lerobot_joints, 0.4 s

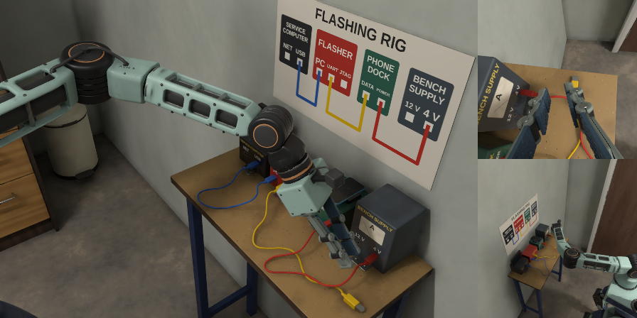R joints -32 86 -79 83 -102 -43 12, 689 -226 99, 32 -51 -80, -85 -52 0, 26. Torso joints 389. Camera 244 -634 745, 37 71 -60, 88 -47 0
{"j1.pos": -31.8, "j2.pos": 86.3, "j3.pos": -79.2, "j4.pos": 82.8, "j5.pos": -102.4, "j6.pos": -43.2, "j7.pos": 12.1, "grip.pos": 19, "t1.pos": 389.5}

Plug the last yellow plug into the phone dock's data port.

{"j1.pos": -31.1, "j2.pos": 94.3, "j3.pos": -85.1, "j4.pos": 73.8, "j5.pos": -111.9, "j6.pos": -54.4, "j7.pos": 43.4, "grip.pos": 19, "t1.pos": 388.4}
